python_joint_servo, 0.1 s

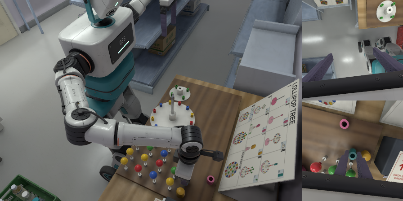R joints 102 47 -111 72 -78 80 22, 555 -356 53, 0 0 -100, 2 -100 0, 25. L joints 138 76 -93 132 129 -113 64, 250 299 258, 0 0 -100, 0 -100 0, 128. Torso joints 356. Base. Camera 612 -690 823, -31 61 -73, 92 40 -6
right.servo_j([1.772, 0.812, -1.944, 1.252, -1.365, 1.399, 0.379])
right.gripper.move(0.025)
left.servo_j([2.400, 1.321, -1.628, 2.297, 2.256, -1.964, 1.112])
left.gripper.move(0.128)
torso.move(0.356)
base.move(0.000, 0.000, 0.000)

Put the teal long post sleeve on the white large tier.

right.servo_j([1.799, 0.813, -1.933, 1.252, -1.358, 1.435, 0.362])
right.gripper.move(0.016)
left.servo_j([2.401, 1.322, -1.628, 2.297, 2.257, -1.965, 1.112])
